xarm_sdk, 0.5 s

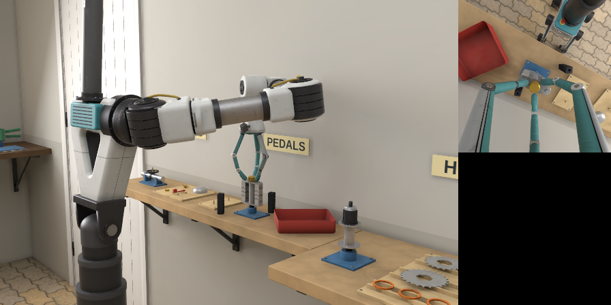R 493 -135 129, 0 0 -100, 11 99 0, 32, tips 0 -22 200, 20 11 200, -20 11 200. Camera -689 -1216 469, 70 70 -16, 71 -71 0
arm.set_servo_cartesian([493.4, -134.8, 129.1, 179.9, 0.1, 173.7])
arm.set_gripper_position(157)
arm.move_thumb(0.0, -22.4, 199.7)
arm.move_index(19.7, 11.1, 199.8)
arm.move_middle(-19.7, 11.1, 199.7)

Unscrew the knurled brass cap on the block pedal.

arm.set_servo_cartesian([493.0, -134.4, 129.0, 179.9, 0.0, 173.0])
arm.set_gripper_position(23)
arm.move_thumb(0.0, -0.5, 193.2)
arm.move_index(-6.7, -3.9, 190.2)
arm.move_middle(6.4, -3.8, 190.2)
